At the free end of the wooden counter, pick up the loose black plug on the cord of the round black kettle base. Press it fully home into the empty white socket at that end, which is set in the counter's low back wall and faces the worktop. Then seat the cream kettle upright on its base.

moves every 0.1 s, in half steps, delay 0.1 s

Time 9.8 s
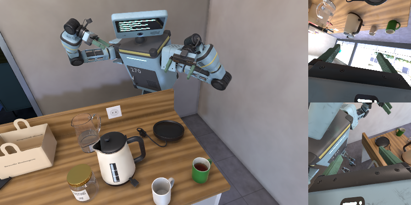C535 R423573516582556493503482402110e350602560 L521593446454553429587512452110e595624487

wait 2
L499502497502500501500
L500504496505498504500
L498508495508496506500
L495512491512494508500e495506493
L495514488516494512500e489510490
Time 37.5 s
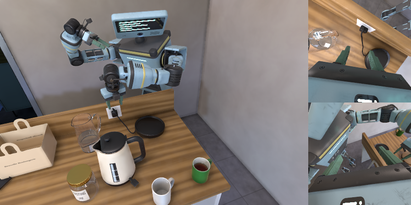C535 R423573516582556493503482402110e350602560 L441629438487597522581497559056e518594454

L525474448489466495500
L524478450488466497500
L524480451489466495500
L524482451489466495500
L524482451490466497500e505478503
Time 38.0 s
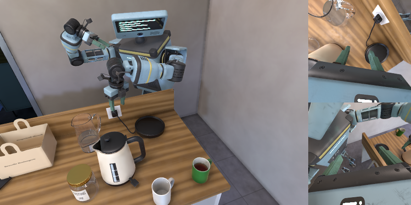C535 R423573516582556493503482402110e350602560 L448623424488599508557501582056e521589454

L524484450490466497500
L524486450488466497500
L524496450488464497500
L525498448489464499500
L525500448488466501500
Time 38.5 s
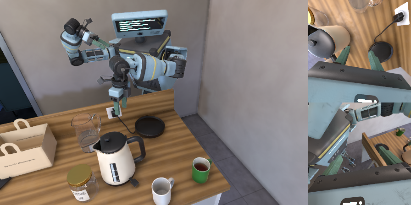C535 R423573516582556493503482402110e350602560 L454619410490599494527509596056e522586455

L526506446488466503500
L526510446489466504500
L528516447489466504500
L526520446487466505500
L526522446488466505500e506506496
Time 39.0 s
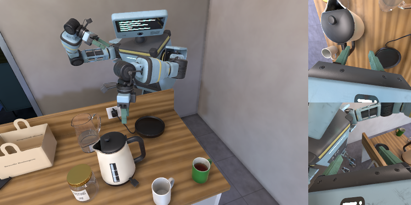C535 R423573516582556493503482402110e350602560 L462622395491598480494520598056e524588454

L524520450489468504500e501506498
L522514460491474505500e502508496
L514506471492482503500e502500501
L509506486
L502504496500498500500
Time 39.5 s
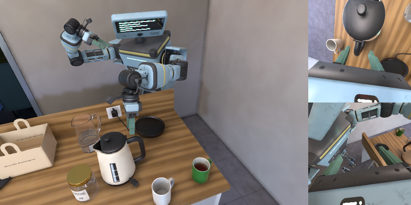C535 R423573516582556493504482402110e350602560 L467626384494595470471528592056e525589454

hold
hold
hold
hold
L499518493497500501500
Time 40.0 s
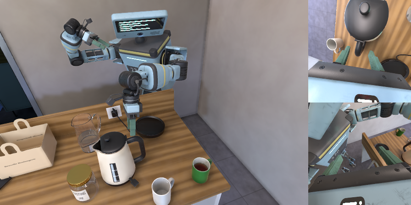C535 R423573516582556493503482402110e350602560 L467627384494595470470527592056e524589454

L501536485
L500546482
L497546483
L494548484
L494546484
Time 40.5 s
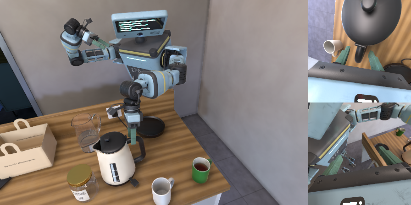C535 R423573516582556493503482402110e350602560 L467638379494595469470528591056e522595453

L496538485
L497528488
L496518494
hold
L500500500500498500500
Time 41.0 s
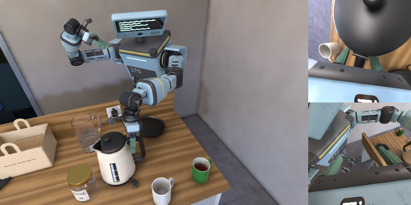C535 R423573516582556493503482402110e350602560 L466645377494595469470528591056e519599453

L502500501500498500460
L500500500500500500460
L501500498500500500460
L500500500500500500463
hold
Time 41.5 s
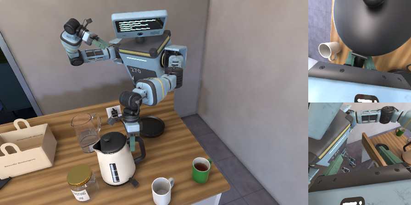C535 R423573516582556493503482402110e350602560 L466645377494595469470528591024e519599453

hold
hold
hold
L501486498
L502470501
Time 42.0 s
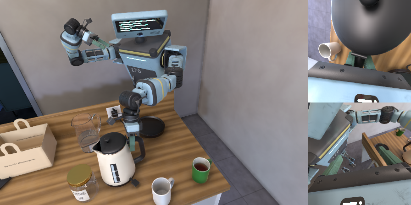C535 R423573516582556493503482402110e350602560 L466645377494595469470528591024e519599453

L502452505
L499442511
L501444516
L504458515
L503478508e521490499
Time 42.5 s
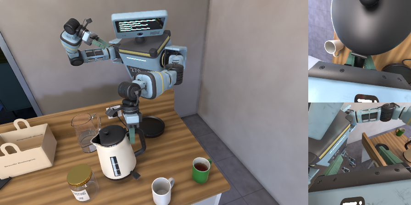C535 R423573516582556493503482402110e350602560 L467634380496595470470528591024e521594454

Le513494500
hold
L499490502497500505500
L499492502
L500492500497500505500
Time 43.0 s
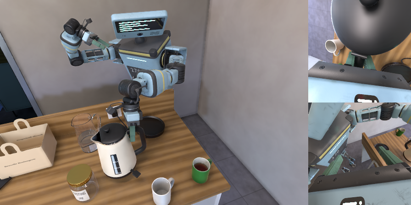C535 R423573515582556493503482402110e350602560 L467634380495595469470528591024e522593454

L499494502499500506500
L499494502499500506500
L502492505497502505500
L512490526497508505500
L526488552497514505500
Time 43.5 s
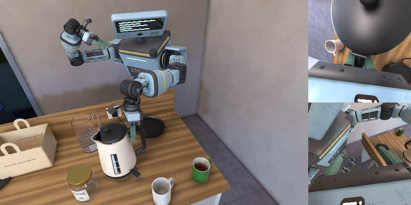C535 R423573515582556493503482402110e350602560 L469634382493595469472528592024e527593453

L539488575500522504500
L546486589500526504500
L549484595499528506500
L550484598497528505500
L552486599498528504500
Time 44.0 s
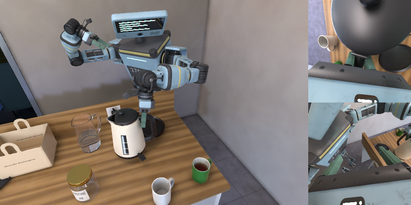C535 R423573515582556493503482402110e350602560 L481632405485595471495529596024e556596457

L551486601500528504500
L551486601500528504500
L550488598500528504500
L548490592500526504500
L542494583500522504500
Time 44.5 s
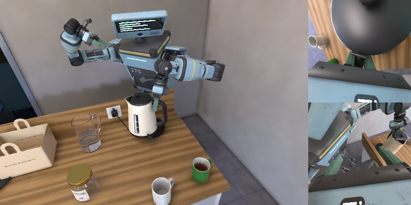C535 R423573516582556493503482402110e350602560 L496631431478594476521529594024e579600468

L527508553502514505500
L510520525502508505500
L501516507
L501504503
hold
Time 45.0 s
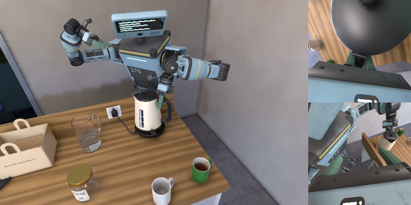C535 R423573515582556493503482402110e350602560 L500635438476594477527529592024e585602473

hold
L499492502502500505500
hold
L499494502
L499502502503500504500
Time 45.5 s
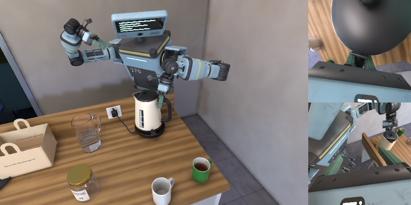C535 R423573515582556493503482402110e350602560 L500635438476594478527529592024e585602473

L502512501505500503500
L502518501505500503500
L500516500e501498503
L502512501e499494502
L502510501502500501500
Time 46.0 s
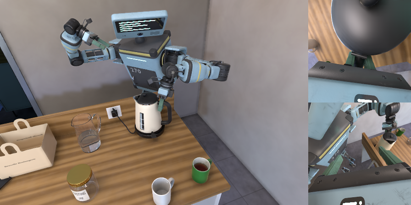C535 R423573516582556493503482402110e350602560 L500640438475595480527527592024e586602474

L501506503
L500500500
L500500500
hold
hold
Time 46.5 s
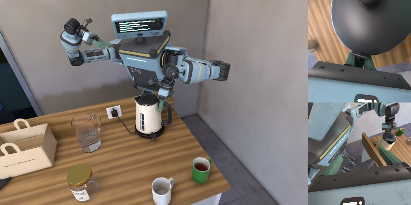C535 R423573516582556493503482402110e350602560 L500641438475595480528527592024e586603474

L502500501501498498500
L505498504502498496500
L505500503
L504502502
hold
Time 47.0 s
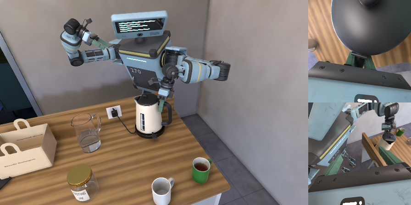C535 R423573516582556493503482402110e350602560 L500641439476595479527527592024e586603474

hold
L500498500502500501533
L497498501500500500500
L503482504
L512462508
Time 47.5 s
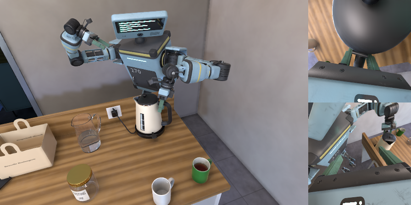C535 R423573516582556493503482402110e350602560 L501640439476595479527527592054e586603474

L521440512
L525428517
L524424519
L521426517500500500500
L516442512
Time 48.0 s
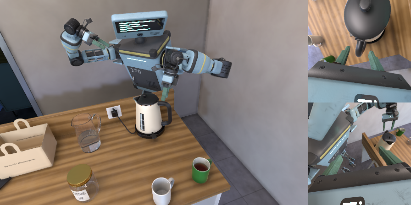C535 R423573516582556493503482402110e350602560 L507621443476595479527527592057e588600476

L512460508
L505480503
L502494501
hold
hold
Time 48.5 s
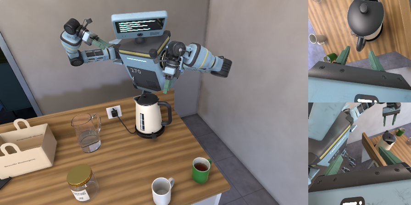C535 R423573516582556493503482402110e350602560 L508615444476595479527527592057e587599476

hold
hold
hold
hold
hold
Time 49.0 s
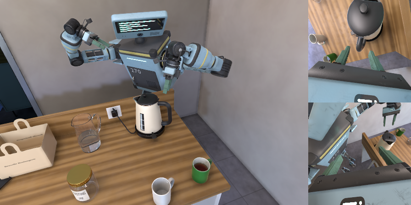C535 R423573516582556493503482402110e350602560 L508615444476595479527527592057e587599476

hold
hold
hold
hold
hold
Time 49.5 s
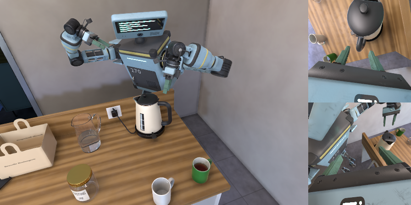C535 R423573516582556493503482402110e350602560 L508615444476595479527527592057e587599476

done
